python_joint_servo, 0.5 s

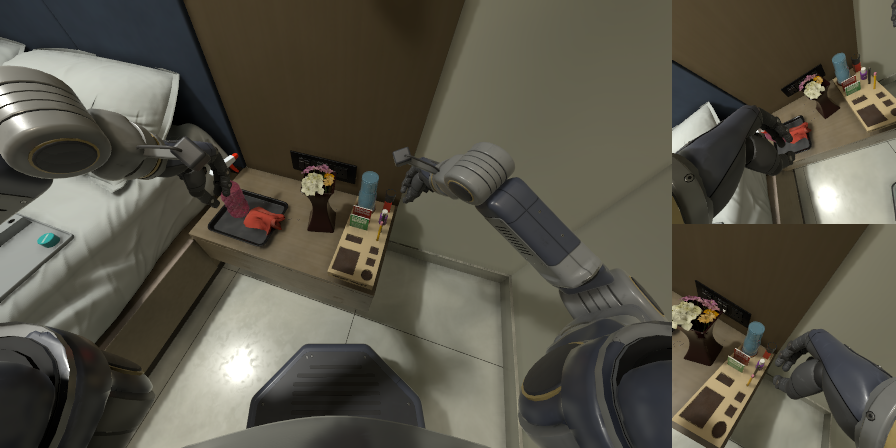R joints 53 61 -73 116 37 -88 64, 501 -171 323, 11 21 -97, 97 -23 6, 12, tips 15 33 124, 23 60 125, 7 60 126, -10 41 66, -22 39 59. L joints 72 94 -62 125 84 -84 45, 403 214 426, 0 0 -100, -99 17 0, 12, tips 15 -33 124, 23 -60 126, 6 -60 125, -10 -41 66, -21 -39 59. Torso joints 256. Base. Head 0 54. Camera 105 0 755, 58 0 -81, 0 -100 0
right.servo_j([0.918, 1.056, -1.266, 2.029, 0.639, -1.529, 1.123])
right.gripper.move(0.012)
right.move_thumb(0.015, 0.033, 0.124)
right.move_index(0.023, 0.060, 0.125)
right.move_middle(0.007, 0.060, 0.126)
right.move_ring(-0.010, 0.041, 0.066)
right.move_little(-0.022, 0.039, 0.059)
left.servo_j([1.249, 1.648, -1.080, 2.178, 1.467, -1.465, 0.782])
left.gripper.move(0.012)
left.move_thumb(0.015, -0.033, 0.124)
left.move_index(0.023, -0.060, 0.126)
left.move_middle(0.006, -0.060, 0.125)
left.move_ring(-0.010, -0.041, 0.066)
left.move_little(-0.021, -0.039, 0.059)
torso.move(0.256)
base.move(0.000, 0.000, 0.000)
head.move(-0.001, 0.950)

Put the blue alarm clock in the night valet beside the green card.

right.servo_j([0.994, 1.429, -1.047, 2.203, 1.110, -1.826, 1.134])
right.move_little(-0.021, 0.039, 0.058)
left.servo_j([1.250, 1.646, -1.083, 2.180, 1.464, -1.464, 0.783])
torso.move(0.257)
